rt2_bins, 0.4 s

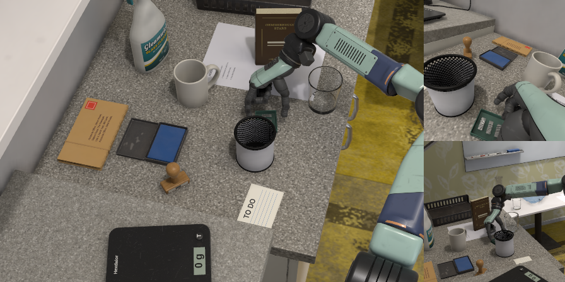R 277 -490 861, -7 44 -90, 99 15 0, 46, tips 15 5 125, 15 89 125, 6 44 74, -10 40 66, -22 39 59. Camera 183 578 2203, 13 -58 -80, -99 -15 -5

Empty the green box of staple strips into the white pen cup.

0 128 128 127 128 128 128 133 128 128 128 128 128 128 128 128 128 128 128 128 128 128 128
